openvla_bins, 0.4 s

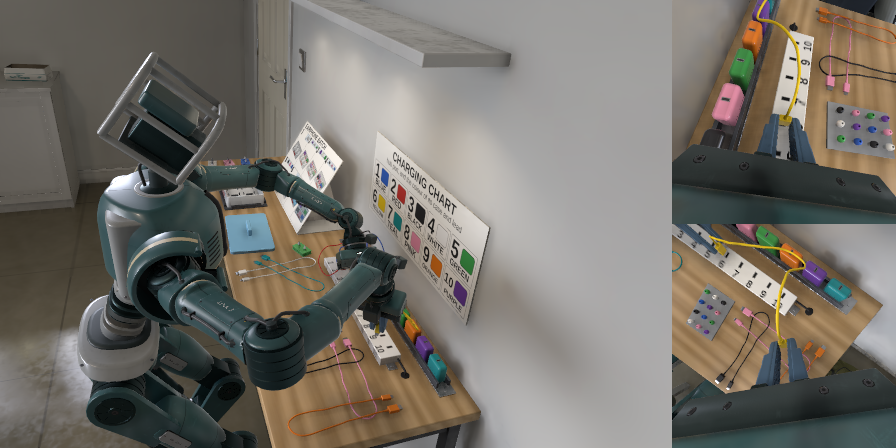R 92 221 1129, 7 68 73, 92 25 -31, 11. L 76 189 1422, 17 97 -20, -95 10 -31, 16. Base. Camera 910, 6 -87 -49

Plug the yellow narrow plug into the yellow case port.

128 128 128 128 128 128 0 128 134 130 128 128 127 0 128 128 128
